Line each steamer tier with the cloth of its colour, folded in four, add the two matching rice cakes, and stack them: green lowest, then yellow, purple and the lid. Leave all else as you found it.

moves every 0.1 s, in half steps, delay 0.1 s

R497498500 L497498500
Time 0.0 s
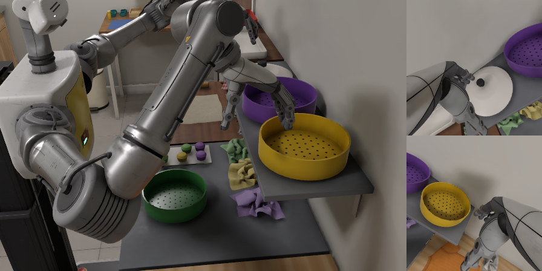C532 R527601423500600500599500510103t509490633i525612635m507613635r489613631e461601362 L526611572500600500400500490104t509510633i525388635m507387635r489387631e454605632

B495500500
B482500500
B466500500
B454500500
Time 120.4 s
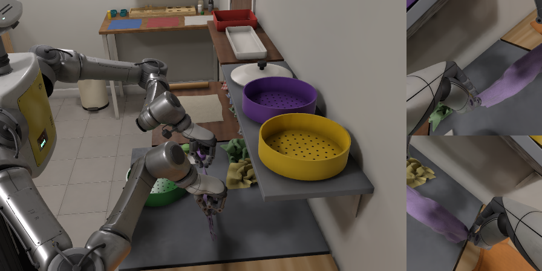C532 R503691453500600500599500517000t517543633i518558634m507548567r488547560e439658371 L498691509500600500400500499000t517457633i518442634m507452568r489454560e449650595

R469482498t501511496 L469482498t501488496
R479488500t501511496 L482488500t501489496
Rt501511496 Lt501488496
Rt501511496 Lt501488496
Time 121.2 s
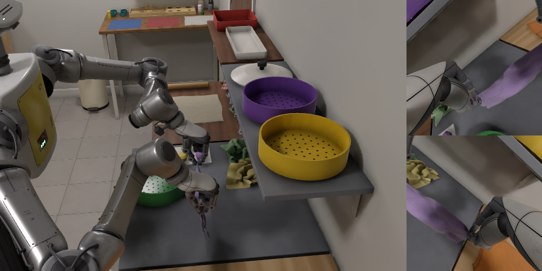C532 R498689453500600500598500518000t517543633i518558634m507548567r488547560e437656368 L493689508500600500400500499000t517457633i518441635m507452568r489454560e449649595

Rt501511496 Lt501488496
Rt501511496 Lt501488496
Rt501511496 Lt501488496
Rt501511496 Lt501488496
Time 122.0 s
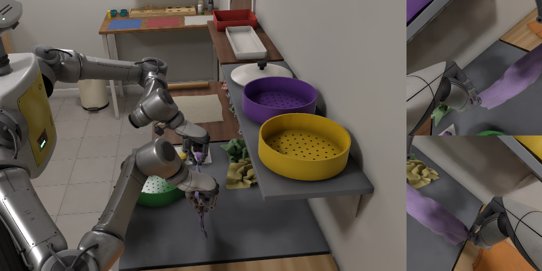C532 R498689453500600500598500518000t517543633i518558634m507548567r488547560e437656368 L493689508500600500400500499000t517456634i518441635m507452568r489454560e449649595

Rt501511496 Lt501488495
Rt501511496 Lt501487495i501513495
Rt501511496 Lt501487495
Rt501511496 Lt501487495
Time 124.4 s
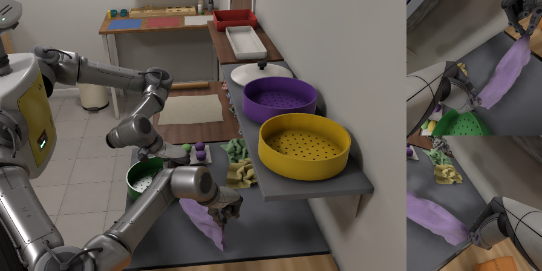C532 R513698450500600500577500564000t517543633i518558634m507548567r488547560e437651366 L478698494500600500404500472000t517457634i518442635m507452568r489454560e455652576

R522514507501486499500t501511496 L500516494500490500500t501487495e507492483
R522514510500488500500t501511496 L503516497500490500500t501487495e506490489
R523516514500488500500t501511496 L504516499500490500500t501487495e505492490
R525516518500488500500t501511496 L507516499500490500500t501487495e505492490
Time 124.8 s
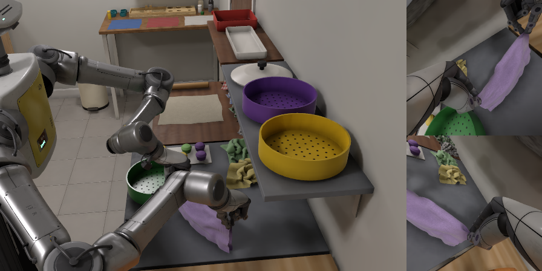C532 R518702452500600500570500572000t517543633i518558634m507548567r488547560e440651369 L479702492500600500406500465000t517457634i518442635m507452568r489454560e456650572

R525516518499488499500t501511496 L508516500500492500500t501487495e505490490
R523516520499488499500t501511496 L508518500500492500500t501487495e506488489
R520518519500488500500t501511496 L510518502499490499500t501487495e505490490
R519518521501492499500t501511496 L510518505499492499500t501487495e505490493
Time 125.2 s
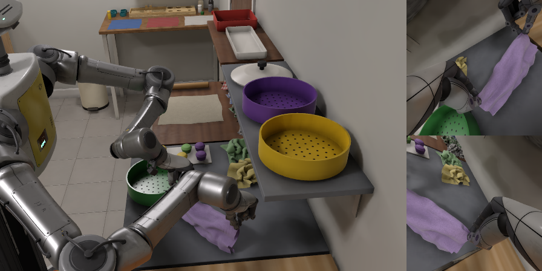C532 R524706455500600500563500578000t517543633i518558634m507548567r488547560e445652374 L481706492500600500409500459000t517457634i518442635m507452568r489454560e458648570

R519516521t501511496 L511516506500494500500t501487495e504486499
R516518521t501511496 L511518512500494500500t501487495e501492501
R516518521499500499500t501511496 L513518518500494500500t501487495
R514518522t501511496 L514520522500496500500t501487495
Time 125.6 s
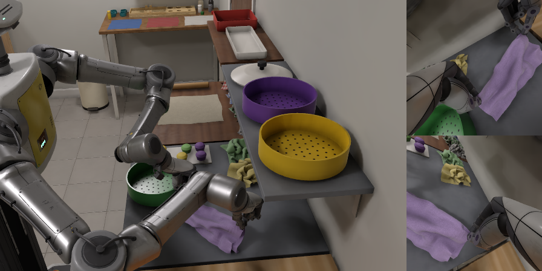C532 R528710459500600500561500579000t517543633i518558634m507548567r488547560e448655379 L484710493500600500411500455000t517457634i518442635m507452568r489454560e458646569

R513518523t501511496 L516520526500496500500t501487495
R513518523t501511496 L516518526499496499500t501487495
R513518523t501511496 L517516528499494499500t501487495
R513516523t501511496 L516516529t501487495
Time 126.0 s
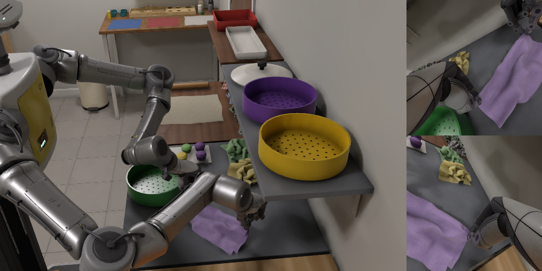C532 R532715464500600500561500579000t517543633i518558634m507548567r488547560e451658384 L488715498500600500412500452000t517457634i518442635m507452568r489454560e457648573

R513516523t501511496 L516516526500496500500t501487495
R514514522t501511496 L514516525500496500500t501487495
R514512522t501511496 L514514522t501487495
R513512520t501511496 L514514522t501487495
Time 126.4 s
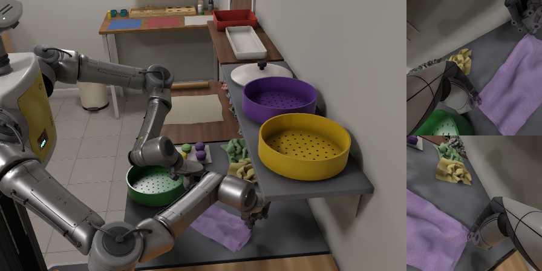C532 R535719468500600500561500580000t517543633i518558634m507548567r488547560e454660390 L492719504500600500414500449000t517457634i518442635m507452568r489454560e456649576

R513512520t501511496 L514514522t501487495e498496513
R514512522t501511496 L513512523t501487495
R513510523t501511496 L513510520t501487495
R512510522500500500500t501511496 L513510520t501487495
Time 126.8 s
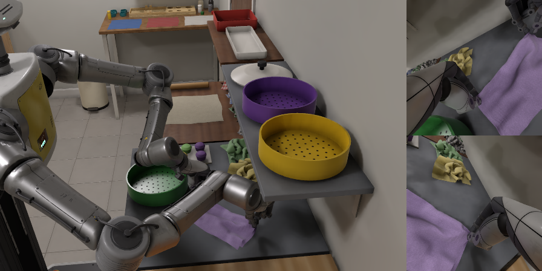C532 R539722472500600500561500580000t517543633i518558634m507548567r488547560e456661396 L495722508500600500414500449000t517457634i518442635m507452568r489454560e455649579

R513510520t501511496 L513512520t501487495
R513510520t501511496 L513510520t501487495
R513508520t501511496 L513510520t501487495
R509506516t501511496 L510506518t501487495
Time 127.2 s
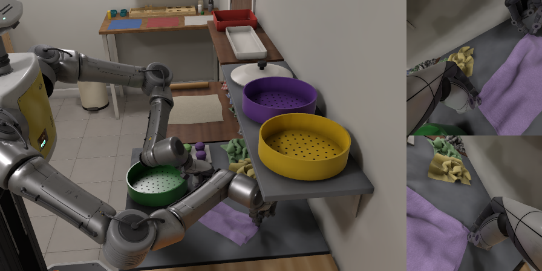C532 R542724477500600500561500580000t517543633i518558634m507548567r488547560e458662402 L498724512500600500414500449000t517457634i518442635m507452568r489454560e454650582

Rt501511496 Lt501487495
Rt501511496 Lt501487495
Rt501511496 L497498500t501487495
Rt501511496 Lt501487495
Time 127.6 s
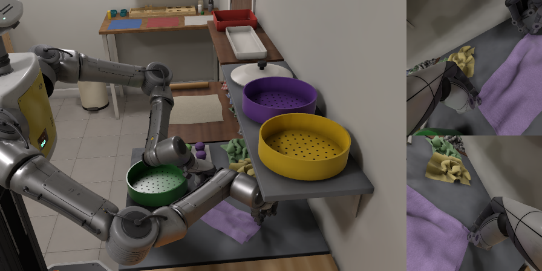C532 R543725478500600500561500580000t517543633i518558634m507548567r488547560e459663404 L500725513500600500414500449000t517457634i518442635m507452568r489454560e454650583

R499498501t501511496 Lt501487495
Rt501511496 Lt501487495
Rt501511496 L500498500t501487495
Rt501511496 Lt501487495
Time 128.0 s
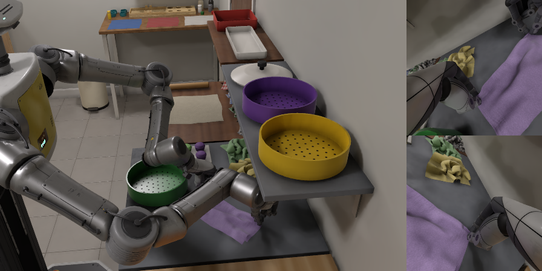C532 R543725478500600500561500580000t517543633i518558634m507548567r488547560e459663404 L500725514500600500414500449000t517457634i518442635m507452568r489454560e454650583

Rt501511496 L499498501t501487495
Rt501511496 Lt501487495
Rt501511496 Lt501487495
Rt501510496 Lt501487496
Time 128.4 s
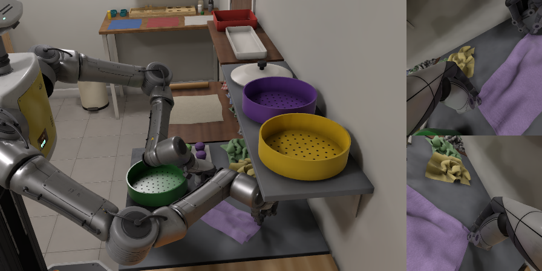C532 R543725478500600500561500580000t517543633i518558634m507548567r488547560e459663404 L500725514500600500414500449000t517457634i518442635m507452568r489454560e454650583

Rt500505498i501495498m500500502r501499502 Lt500493497i501507497m500500502r500501502
Rt499496500i499504500m500499507r501497507 Lt499503500i500496500m500501504r500503506
Rt498489501i498511501m500497508r500499508 Lt498511500i499490500m499501510r500501508
Rt498488501i498512501m500499509r500499506 Lt498512501i499488501m499501506r500500508
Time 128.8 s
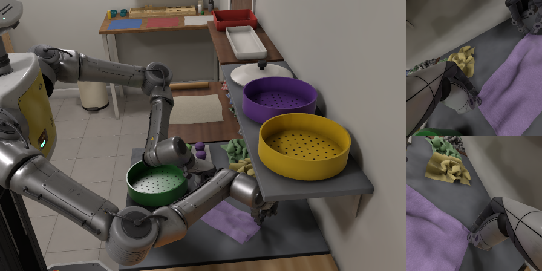C532 R543725478500600500561500580000t517542633i518559634m507547572r489544565e459663404 L500725514500600500414500449000t517458633i518440635m507453571r489456564e454650583

Rt499491501r500499505 Lr500500506
Rt500497500m500501504 Li499496500m500500502
Ri500501500 Lt500501500
Lm500500502
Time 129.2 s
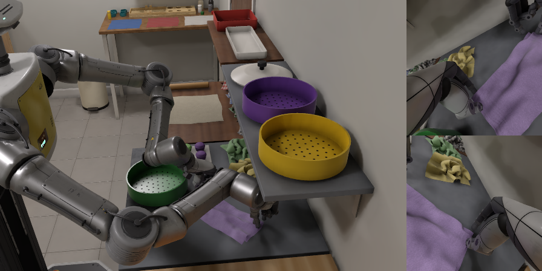C532 R543725478500600500561500580011t515531634i516570635m507547579r489543571e459663404 L500725514500600500414500449011t515469634i517430635m507453577r489456571e454650583

Lm500500502
Lm500500502
Li500501500
hold
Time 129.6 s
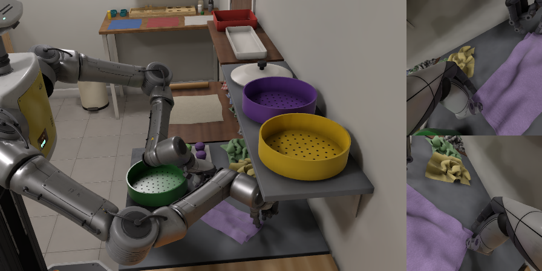C532 R543725478500600500561500580010t515532634i517570635m507547580r489543571e459663404 L500725514500600500414500449011t515468634i516430635m507453579r489456571e454650583

R497494500t500498500i500502500 L499496501t500502500i500499500
R499480501 L499480501
R499464501t500497500i500503500 L500466503t500502500i500498500
R497460503t500497500 L500462503t500503500i500497500e505476506
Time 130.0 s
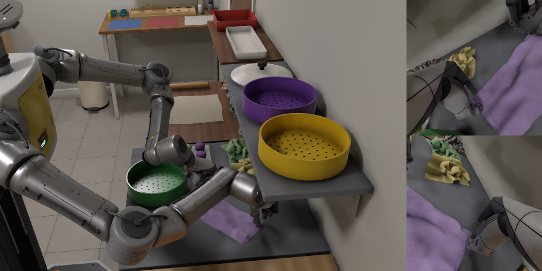C532 R543723478500600500561500580013t515530634i517572635m507547580r489543571e459662404 L500723514500600500414500449013t515470634i517429635m507453580r489456571e454649583

R497466503500502500500i500502500e509480498 L500468503500502500500e505476506
R497476500501512501500 L503476503500512500500
R496484498503522500500t500499500i500502500 L503484503497524500500t500501500i500498500
R492488497503528500500 L503488503496530501500t500501500
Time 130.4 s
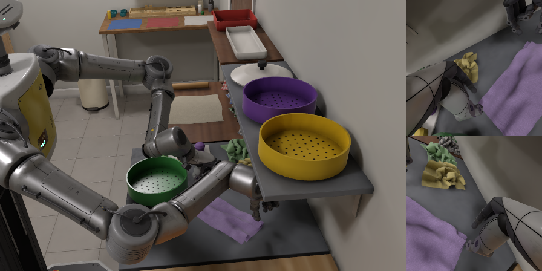C532 R543717478500600501565500576016t515528634i517574635m507547580r489543571e460659402 L501717514500600500411500454016t515473634i517426635m507453580r489456571e455645585

R489490497503528500500t500499500 L504488502496530501500
R485488495504528502500i499501500 L506488500494530500500t500501500
R481490493504530502500t500498500 L506490500494530500500t500501500i500499500e492484526
R478490490503530500500 L506490500497530500500t500501500e493480525
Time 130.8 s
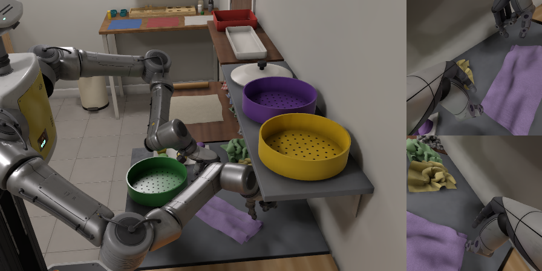C532 R541715477499600504579499561018t515527634i517575635m507547580r489543571e457662399 L502715514499600497403498475018t515473634i517425635m507453580r489456571e453641592

R475492490503528500500i500501500 L508490500496530498500t500502500e493482522
R474492489504528502500 L508492500494530500500i499499500
R469492487504528502500t500499500i500501500 L508492500496530501500i499499500
R467492487501528501500 L511492501496530501500
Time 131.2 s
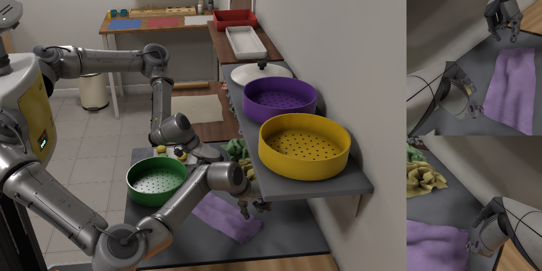C532 R536713475500600507591497542020t514525634i516576635m507547580r489543571e453667396 L504714514498600495400498497020t514475634i517424635m507453580r489456571e451637597

R463494485501528501500i500501500 L511492501494530500500t500501500i500499500
R461494484504530502500 L513492499494530500500
R457494482504530502500t500499500i500502500 L513494499494530500500t500501500i500498500
R456496481503528503500 L513494496494530500500t500501500
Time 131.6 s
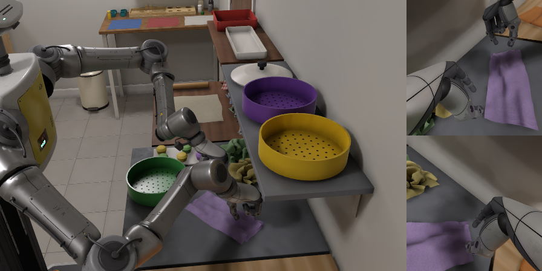C532 R529712472501600509598497522021t514525634i517577635m507547580r489543571e448672392 L507712513496600492402498519021t514476634i516423635m507453580r489456571e450635601

R453496481501528501500t500498500 L516494497497530500500t500501500e503478500
R450496478501528501500 L516496497497530500500t500501500e507472493
R447496478503528503500i500501500 L516496497496530501500t500501500i500499500e506472495
R446498476503528503500e475518487 L516496497496530501500t500501500
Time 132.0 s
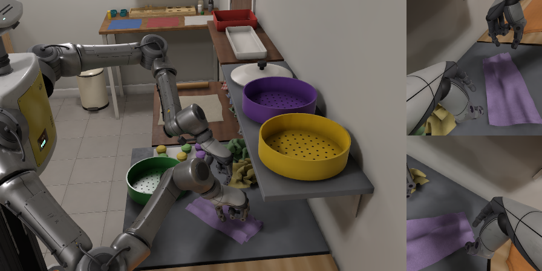C532 R519711467502599511600498501023t514523634i516578635m507547580r489543571e442677389 L510712512494599491408498540023t514477634i516422635m507453580r489456571e450630601

R443500476503528503500t500499500e474518489 L519496497494530500500t500502500i500499500
R439498474503528503500e471520489 L519496494494530500500
R440500476501526501500e472522493 L519498494497528500500t500501500
R461500484501518501500 L511496498499516499500
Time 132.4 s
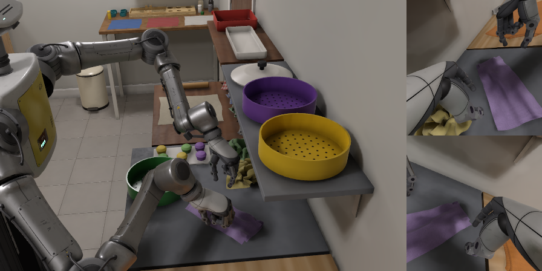C532 R507711462504599514598499480024t514522634i517579635m507547580r489543571e435682386 L514712511492599489420500560025t514478634i516421635m507453580r489456571e452624598

R485500495
R497500503499500501500 L497500503500500500500
R498498504
hold
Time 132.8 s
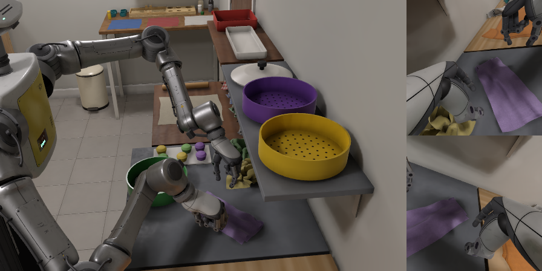C532 R504711461504599514597500475024t514522634i517579635m507547580r489543571e433684385 L516711511491599489423500563025t514478634i516421635m507453580r489456571e453621596

hold
hold
hold
R499500499 L497498500
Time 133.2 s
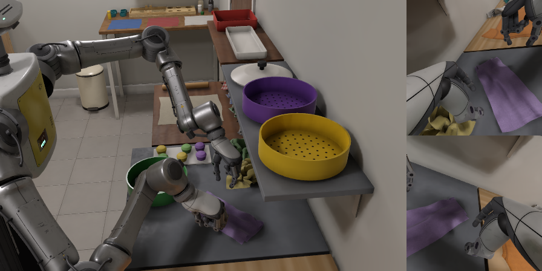C532 R504711461504599514597500475024t514522634i517579635m507547580r489543571e433683385 L516711511491599490423500563025t514478634i516421635m507453580r489456571e453621596

hold
hold
hold
R501508531503508500500i500501500 L504508480497508503500
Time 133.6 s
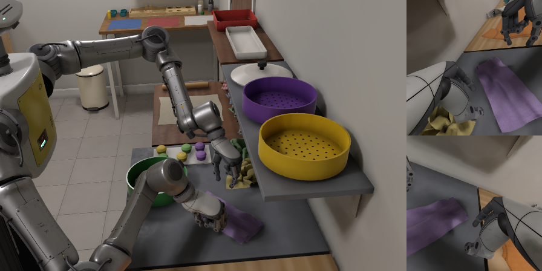C532 R504711460504599514597500475024t514522634i517579635m507547580r489543571e433683385 L516711511491599490422500563025t514478634i516421635m507453580r489456571e453621596

R506518557506514497500 L512520462494514505500
R507522564507516496500 L518522457494516505500
R506520554506516497500t500499500 L516518464496514504500t500501500i500499500e532466407
R503520548506516497500 L514514468497514503500e519508440
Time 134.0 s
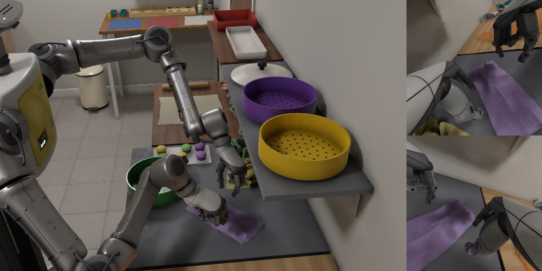C532 R506715471506598517594500466025t514522634i517580635m507547580r489543571e435688394 L518715504487598487429500570025t514478634i516421635m507453580r489456571e458617585

R501520545507516496500e506522548 L509518468496514504500e508562476
R501520540507518496500e499520541 L503522473495516507500e499590496
R503520530507518496500 L502520482494516505500
R500522518506512497500 L499520490496512504500
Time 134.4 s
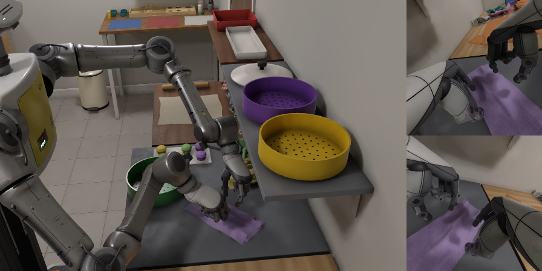C532 R507719480511597521589500455026t514522634i517580635m507547580r489543571e436693405 L521720497481597485437500578026t514479634i516420635m507453580r489456571e460624578

R500520508503506497500 L497518494497506503500
R500518503 L497516494
R501516504 L496516496
R501516504 L494516497
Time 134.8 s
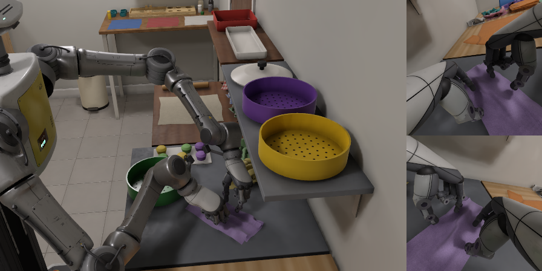C532 R507724481513597522587500451026t514522634i517580635m507547580r489543571e434696408 L521724496479596484440500580026t514479634i516420635m507453580r489456571e459634577

R500516503 L493518498
R499510501 L494512500
R497504500 L496504501
hold
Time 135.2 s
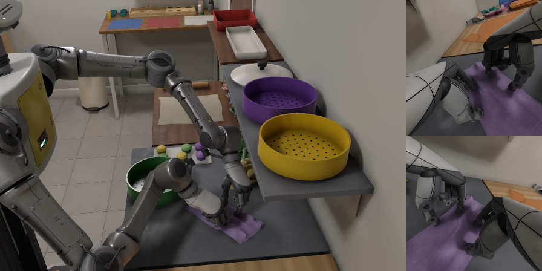C532 R508727482513597522587499451026t514522634i517580635m507547580r489543571e433697409 L520726496479597484440500580026t514479634i516420635m507453580r489456571e459637576

Rt500499501
Ri500501501
Rt500500501i499500500 Lt500499500
Rt500505499i500495499m500500499r500500499 Lt500495500i500505500m500500499r500500499
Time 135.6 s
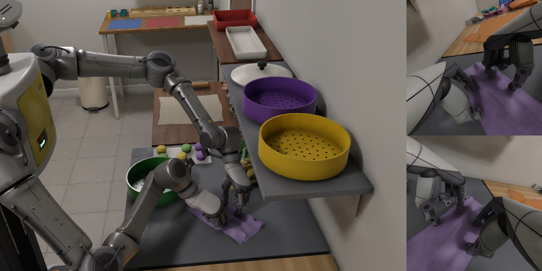C532 R508727482513597523587499451025t514522634i517580636m507547580r489543571e433697409 L520727496479597485440500580026t514479634i516420635m507453580r489456571e459637576

Rt501510498i501489498m500500496r500500497 Lt501491499i501509499m500500496r500500497
Rt501511498 Lt501490499i501510499
Rt500508499m500500497r500500497 Lt501490499i501508499m500500497r500500497
Rt500505499i500495499m500500497r500500497 Lt500493499i500506499m500500497r500500497
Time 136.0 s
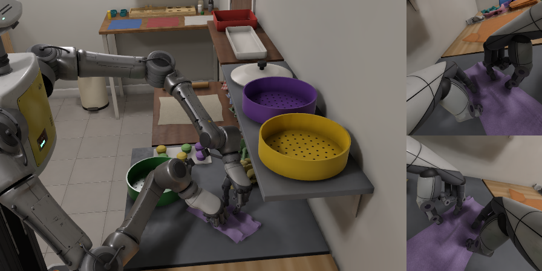C532 R508727482513597522587500451012t515531633i517571634m507547576r489543568e433697409 L520727496479597485440500580014t515471633i517428634m507453576r489456569e459637576

Rt500503500m500500497r500500497 Lt500495499m500500497r500500497
Rt500504500i500496500m500500497r500500497 L497500500t500497500m500500497r500500497
Rt500502500i500499500m500500497r500501497 Lt499498500i500502500m500500497r500499497
Rt500504499i500497500m500500497r500501497 Lt499498500i500503500m500500497r500499497
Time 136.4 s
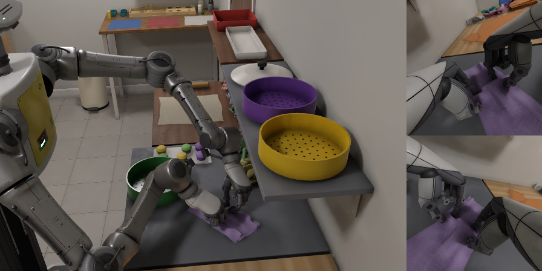C532 R508727482513597522587500451006t516535633i517567633m507547573r489543565e433697409 L520727496479597484440500580006t516465632i517433634m507453573r489456565e459637576

Rt500504500i500496500m500500497r500501497 Lt499497500i500503500m500500497r500499497
Rt500502500i500498500m500501497 Lt500496499i500504499m500499497
Rt499498501i499501501m500502499r500502499 Lt500496499i500504499r500499498
R499500501t499500500i499500500m500501500 Lt499496499
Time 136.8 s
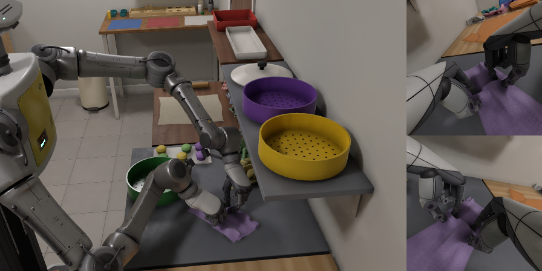C532 R508727482513597522587500451002t517538632i518564633m507547569r489545562e433697409 L520727495479597484440500580001t517462632i517436633m507453569r489455562e459637576

Rt499498501i499502501m500500502r500500501 Lt499497500m500499499r500499499
Rt499500500i500500501m500500503r500499502 Lt499498500i500502500
Rt499502500i500499500m500500502 Lt499498500i500503500
Rt500503500i500497500 Lt499497500
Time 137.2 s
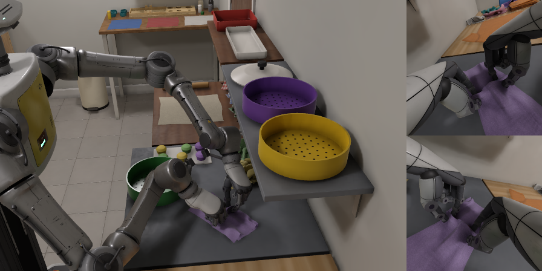C532 R508727482513597522587499451003t516537633i517564634m507548571r489545563e433697409 L520727496479597484440500580000t517460632i517438633m507451567r489454561e459637576

Rt500505499i500496499m500500498r500501499 Lt499497499i500503499
Rt500505499i501495499r500501498 Lt500497500i501504499
Rt500505499i501495499m500501498 Lt500497499
Rt500504499r500501498 Lt499497499
